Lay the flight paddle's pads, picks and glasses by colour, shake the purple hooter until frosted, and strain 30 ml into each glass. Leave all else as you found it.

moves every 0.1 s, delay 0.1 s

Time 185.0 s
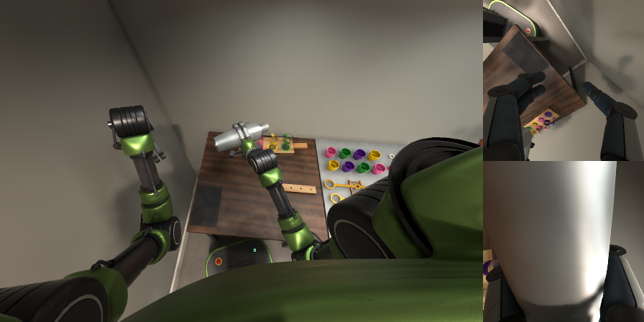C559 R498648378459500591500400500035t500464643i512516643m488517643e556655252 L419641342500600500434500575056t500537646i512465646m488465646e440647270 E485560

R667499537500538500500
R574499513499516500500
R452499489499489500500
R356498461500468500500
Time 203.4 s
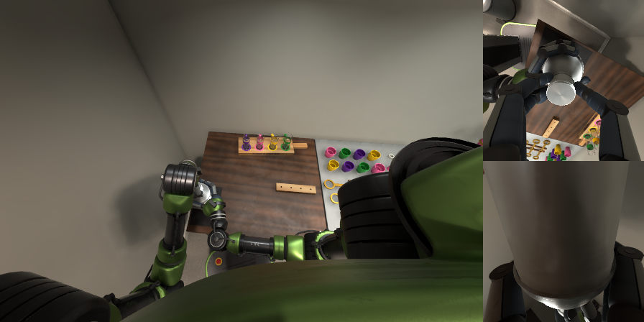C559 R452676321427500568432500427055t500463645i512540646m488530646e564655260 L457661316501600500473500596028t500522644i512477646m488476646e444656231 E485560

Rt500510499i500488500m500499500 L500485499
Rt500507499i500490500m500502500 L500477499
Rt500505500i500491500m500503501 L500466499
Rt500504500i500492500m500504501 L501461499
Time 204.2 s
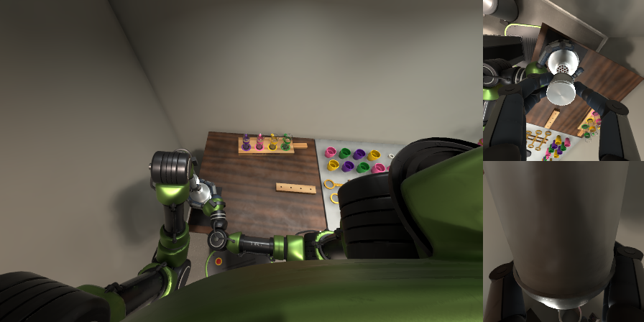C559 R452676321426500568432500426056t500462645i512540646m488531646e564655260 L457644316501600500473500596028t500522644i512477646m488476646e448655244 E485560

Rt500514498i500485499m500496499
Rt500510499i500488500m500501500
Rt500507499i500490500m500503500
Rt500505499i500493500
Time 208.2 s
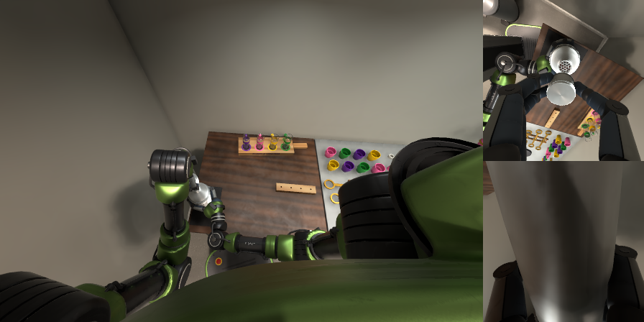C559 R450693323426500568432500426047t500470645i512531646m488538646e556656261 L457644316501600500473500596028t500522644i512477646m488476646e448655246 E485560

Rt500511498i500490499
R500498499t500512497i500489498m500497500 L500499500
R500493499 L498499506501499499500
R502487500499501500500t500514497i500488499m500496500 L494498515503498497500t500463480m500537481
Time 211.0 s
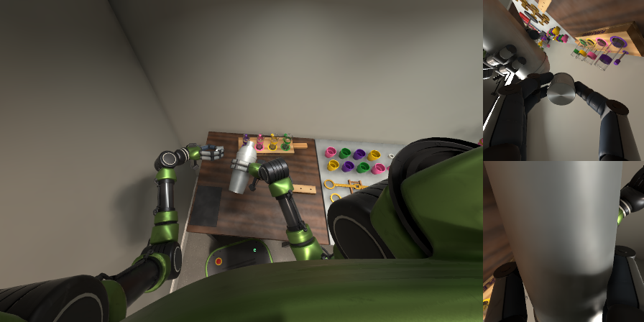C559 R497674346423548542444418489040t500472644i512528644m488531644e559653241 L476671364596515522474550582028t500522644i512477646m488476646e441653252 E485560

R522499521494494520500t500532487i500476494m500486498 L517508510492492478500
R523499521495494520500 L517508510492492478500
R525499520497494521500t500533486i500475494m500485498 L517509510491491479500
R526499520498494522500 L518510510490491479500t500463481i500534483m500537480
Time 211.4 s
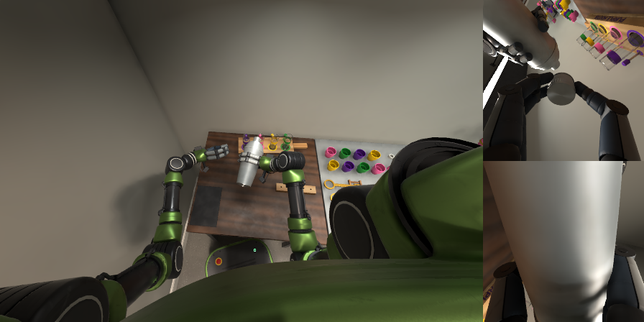C559 R503674353411531533465407492039t500472644i512527644m488530644e552655247 L482673368595493530481563575028t500522644i512477646m488476646e442653253 E485560

R529500519500495522500t500534485i500474493m500484498 L519511510489491480500
R531501518501497522500t500535484i500473492m500483497 L520511510489492480500
R534501517501498522500 L522512510488492480500
R537502517502500522500t500536483i500472492m500482497 L525512509488492481500
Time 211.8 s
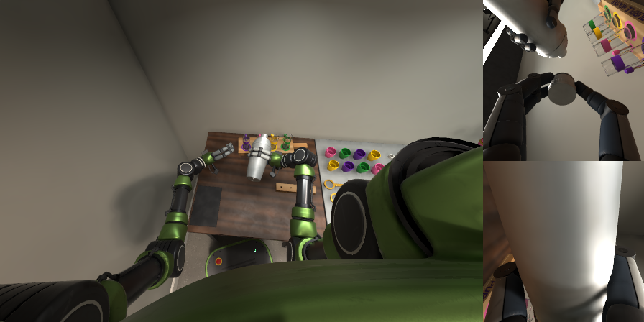C559 R513674359404507527490401492039t500472643i512527644m488530644e550656256 L488676372588475541491575565028t500523644i512478645m488477646e443653254 E485560

R540503517503502522500 L528513508487492481500
R543504517503503522500t500537482m500481497 L532514507486492481500
R545506517502505521500t500538481i500471491m500481496 L537514506485493482500
R546507516502506520500 L542514505485494482500
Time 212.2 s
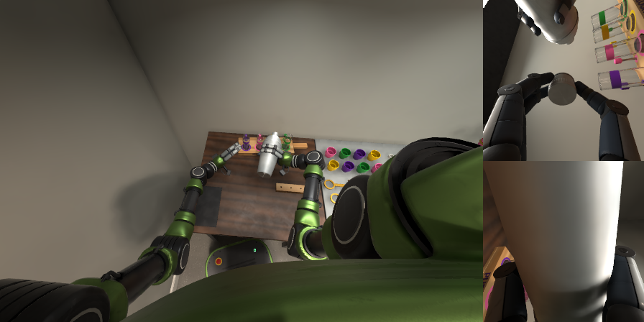C559 R526674365406481529516402489039t500472643i512527644m488530644e552656265 L497681376576464553503585553028t500523644i512478645m488477645e446652257 E485560

R541509514500507517500t500539480i500470490m500480495 L548512503485495483500
R534509511498506514500 L550511501485495484500
R523508507496504510500 L544507500488496488500
R513506504495503507500 L533505499491498492500
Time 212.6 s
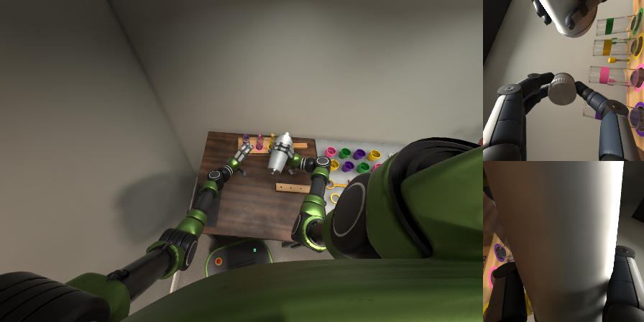C560 R540677370414463535535407487038t500473643i512526643m488529643e557655274 L512685377565460564518591538028t500523644i512478645m488477645e452651260 E485560

L519502499
R500500500497501501500 L508500498497500498500
L502499498
hold
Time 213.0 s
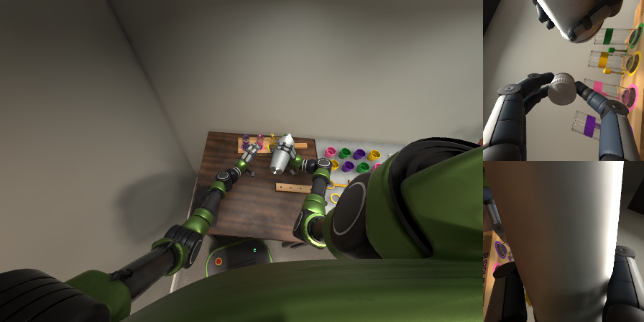C559 R542679372417460538539408490038t500473643i512526643m488529643e558654276 L519686378562461568522592533028t500523644i512478645m488477645e455650262 E485560

hold
hold
hold
hold
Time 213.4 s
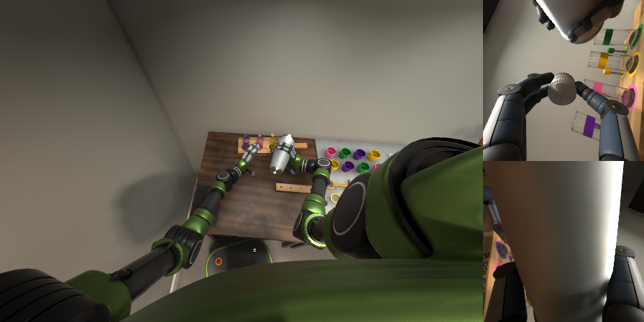C559 R542679372417461538539408491038t500473643i512526643m488529643e558654276 L519686378562461568523592532028t500523644i512478645m488477645e455650262 E485560

L498498498
hold
hold
hold
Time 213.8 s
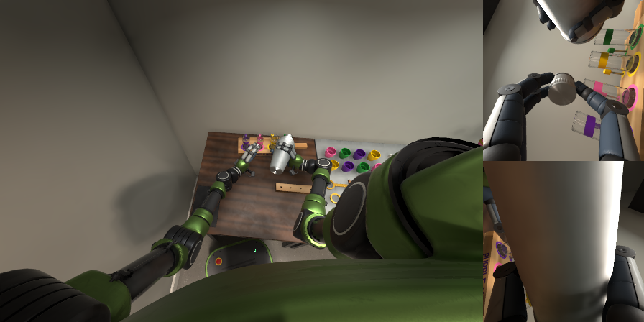C559 R542679372416461538539408491038t500473643i512526643m488529643e558654276 L519686377562461568523592532028t500523644i512478645m488477645e455650262 E485560

R500497500498499501500
R500495500496499502500
R500492501494499502500
R500491501492500503500
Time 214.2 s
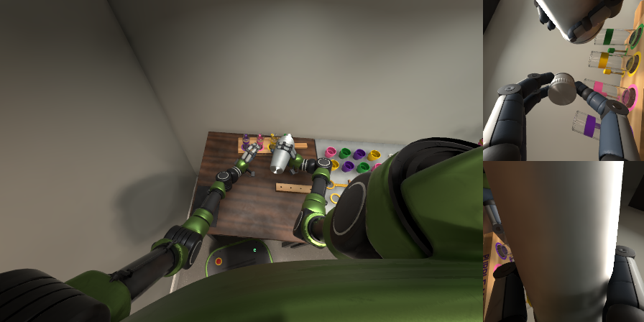C559 R542678372417460539541409494038t500473643i512526643m488529643e559654277 L519686377562461568522592532028t500523644i512478645m488477645e455650262 E485560

R500491501492500503500
R500491501493500503500
R500493500495500501500
R500495500 L499499499
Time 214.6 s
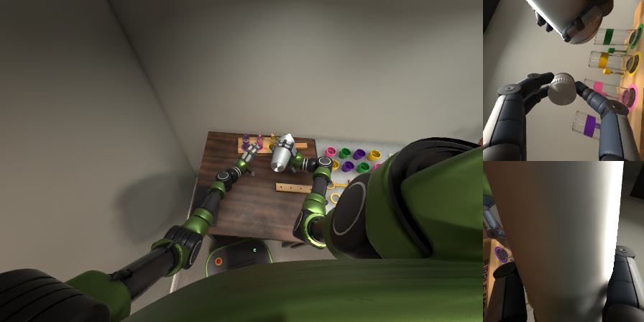C559 R542676373418461542544410501038t500473643i512526643m488529643e558654276 L519686377562461568523592532028t500523644i512478645m488477645e455650262 E485560

hold
hold
hold
hold
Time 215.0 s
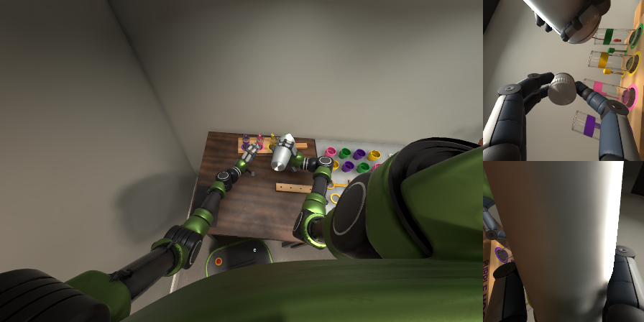C559 R543676373418461543544410503038t500473643i512526643m488529643e558654276 L519686378562461568523592532028t500523644i512478645m488477645e455650262 E485560

hold
hold
hold
hold
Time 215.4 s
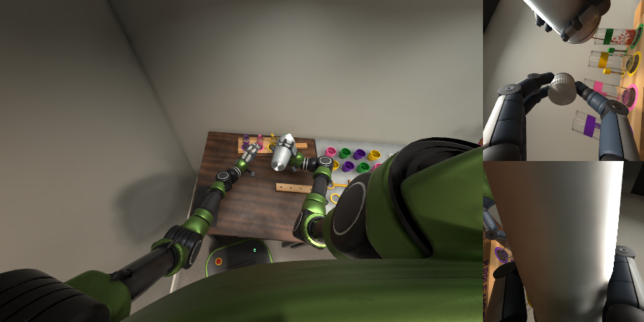C559 R543675373418461543544410503038t500473643i512526643m488529643e558654276 L519686378562461568523592532028t500523644i512478645m488477645e455650262 E485560

hold
hold
hold
hold
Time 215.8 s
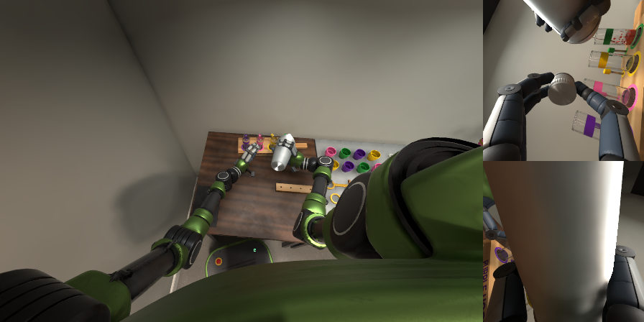C559 R543675373418461543544410503038t500473643i512526643m488529643e558654276 L519686378562461568523592532028t500523644i512478645m488477645e455650262 E485560

hold
hold
Rt500540479i500470491m500481497
hold
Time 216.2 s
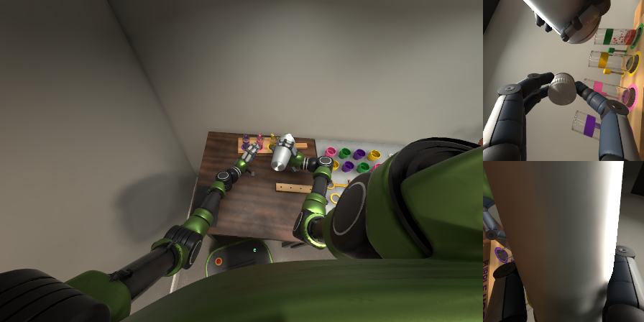C559 R543675373418461543544410503038t500473643i512526643m488529643e558654276 L519686378562461568523592532028t500523644i512478645m488477645e455650262 E485560

hold
hold
hold
hold
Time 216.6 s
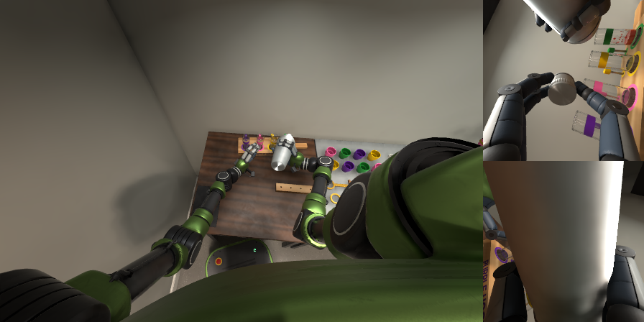C559 R543675373418461543544410503038t500473643i512526643m488529644e558654276 L519686378562461568523592532028t500523644i512478645m488477645e455650262 E485560

hold
hold
hold
hold
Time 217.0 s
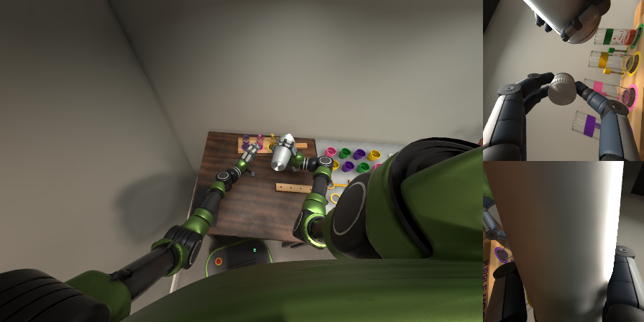C559 R543675373418461543544410503038t500473643i512526643m488529644e558654276 L519686378562461568523592532028t500523644i512478645m488477645e455650262 E485560

hold
hold
R499497499499500500500
R500496500498500501500
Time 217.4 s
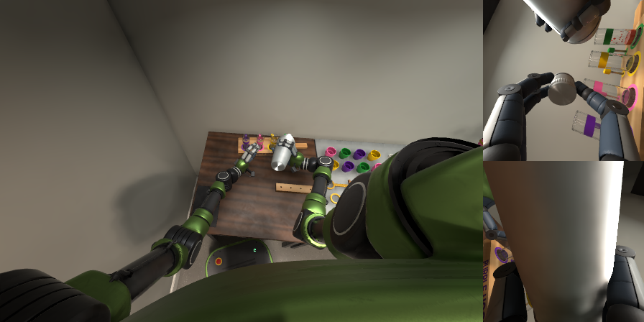C559 R543675373418461543544410503038t500473643i512526643m488529644e558654276 L519686378562461568523592532028t500523644i512478645m488477645e455650262 E485560

hold
hold
hold
hold
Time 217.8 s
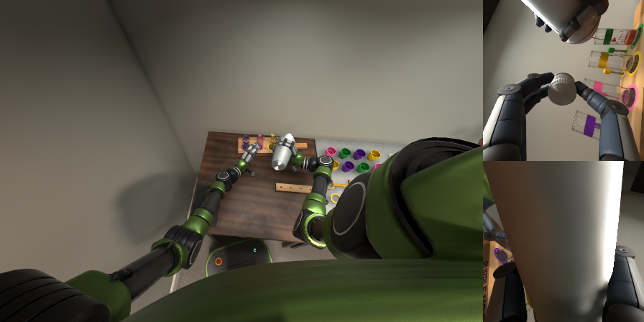C559 R543675373419461544545411505038t500473643i512526643m488529644e558654276 L519686378562461568523592532028t500523644i512478645m488477645e455650262 E485560

R499498498500500499500
R498498498500500498500
hold
R499498499
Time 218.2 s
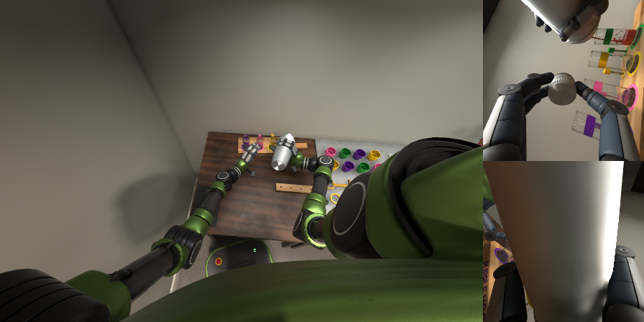C559 R543675373419462544545411505038t500473643i512526643m488529644e558654276 L519686378562461568523592532028t500523644i512478645m488477645e455650262 E485560

hold
hold
hold
R499498499500500500500
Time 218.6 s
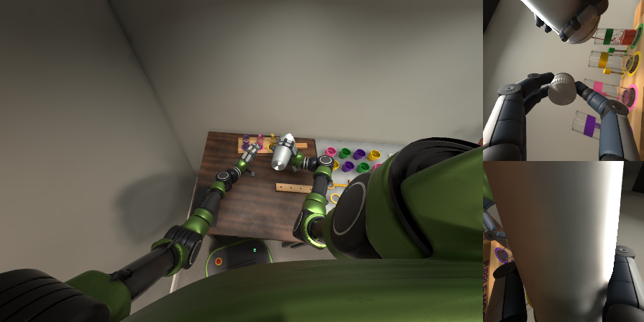C559 R543675373418462544544410505038t500473643i512526643m488529644e558654276 L519686378562461568523592532028t500523644i512478645m488477645e455650262 E485560

hold
hold
R499498499500500500500
hold
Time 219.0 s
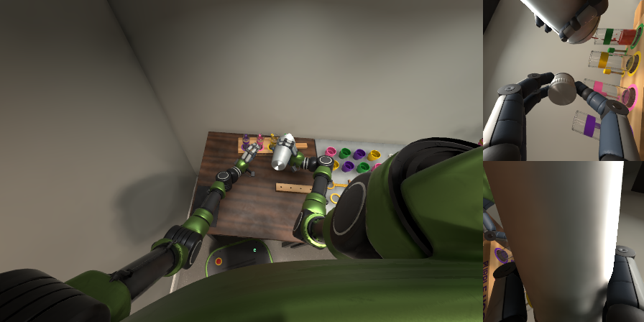C559 R543675373419462544545411505038t500473643i512526643m488529644e558654276 L519686378562461568523592532028t500523644i512478645m488477645e455650262 E485560

hold
hold
hold
hold
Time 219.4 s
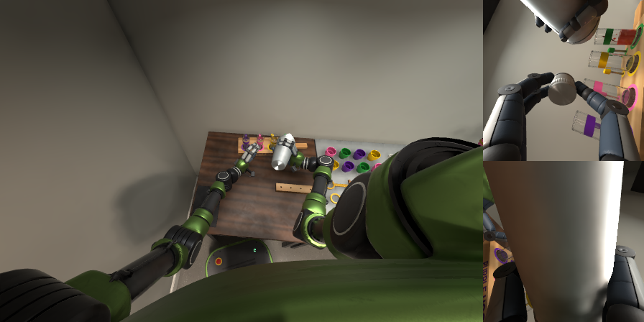C559 R543675373419461544545411505038t500473643i512526643m488529644e558654276 L519686378562461568523592532028t500523644i512478645m488477645e455650262 E485560

hold
hold
hold
hold
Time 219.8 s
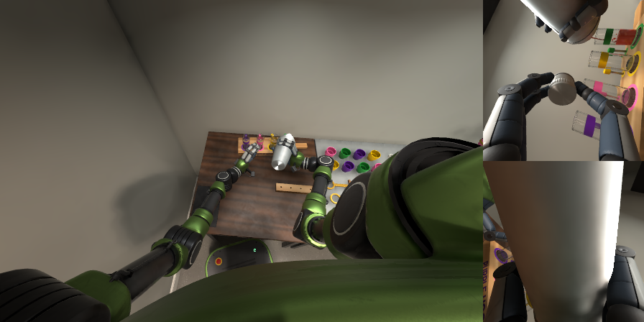C559 R543675373419461544545411505038t500473643i512526643m488529644e558654276 L519686378562461568523592532028t500523644i512478645m488477645e455650262 E485560

hold
hold
hold
hold
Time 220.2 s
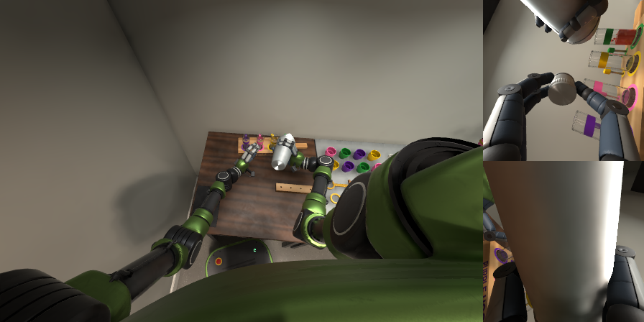C559 R543675373419461544545411505038t500473643i512526643m488529644e558654276 L519686378562461568523592532028t500523644i512478645m488477645e455650262 E485560

hold
hold
hold
Li500532485
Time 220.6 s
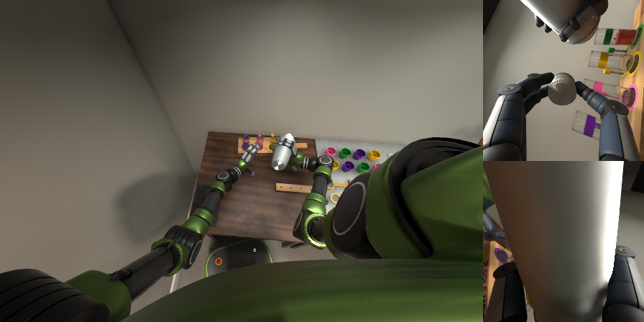C559 R543675373419461544545411505038t500473643i512526643m488529644e558654276 L519686378562461568523592532028t500523644i512478645m488477645e455650262 E485560

hold
hold
hold
hold
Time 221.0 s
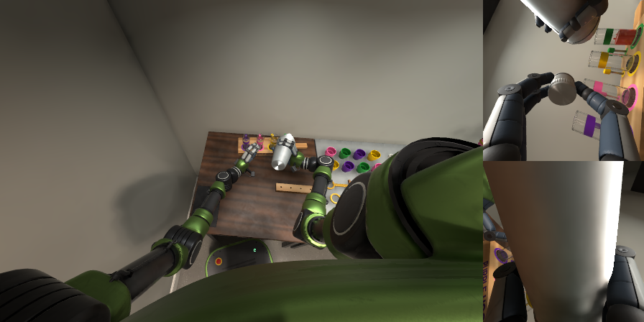C559 R543675373419461544545411505038t500473643i512526643m488529644e558654276 L519686378562461568523592532028t500523644i512478645m488477645e455650262 E485560

hold
R498501497504500498500 L497499498
R496503495507500497500 L495499499
R488505494509499496500 L491499499501499500500
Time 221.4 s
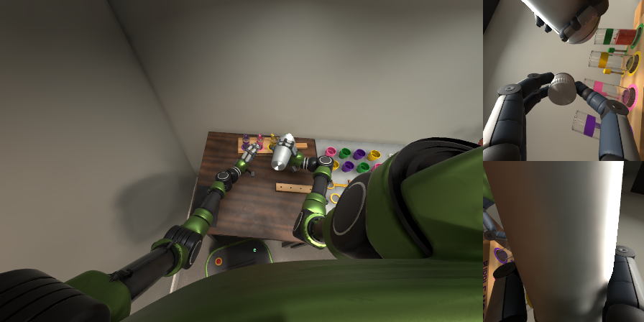C559 R543675373418461543544410503038t500473643i512526643m488529644e558654276 L518686377562461568523592532028t500523644i512478645m488477645e455650262 E485560

R479505494508498496500 L487499499
R468503494506497497500 L482499499
R461500495503496498500 L478499500500499500500
R462497496499496499500 L475499501
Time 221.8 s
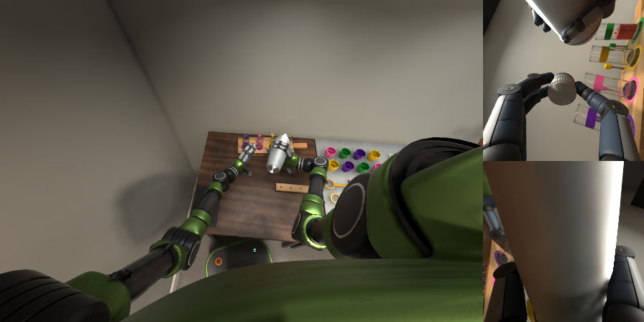C559 R535677371416460538541409496038t500473643i512526643m488529644e557654275 L514686378562461568522592533028t500523644i512478645m488477645e454650261 E485560

R467495497496497501500 L474499500501499500500
R479493499493498502500 L477500500501499500500
R489491501491499503500 L481500499
R497490503490499503500 L486499500500499500500
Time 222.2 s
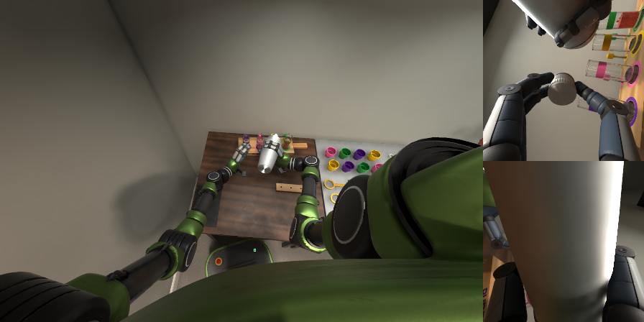C559 R526676371416461536543410502038t500473643i512526643m488529644e555655273 L507686378561460568522592534028t500523644i512478645m488477645e451651260 E485560

R500491503491499503500 L490499499
R500494502494500501500t500540478i500471492 L495499499500499500500
R500496500497500500500
hold
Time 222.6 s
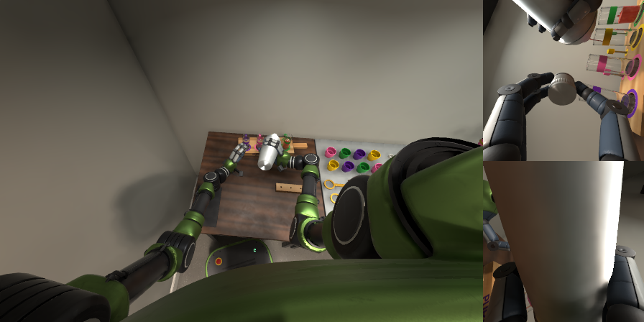C559 R526674372417462540546412510038t500473643i512526644m488529644e555655273 L503686378560461569521592534028t500523644i512478645m488477645e450651259 E485560

hold
hold
hold
hold
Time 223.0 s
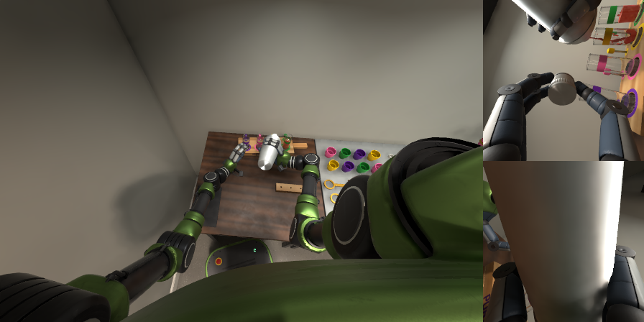C559 R526674372417462540546412511038t500473643i512526644m488529644e555655273 L503686378560461569521592534028t500523644i512478645m488477645e450651259 E485560

hold
hold
hold
hold
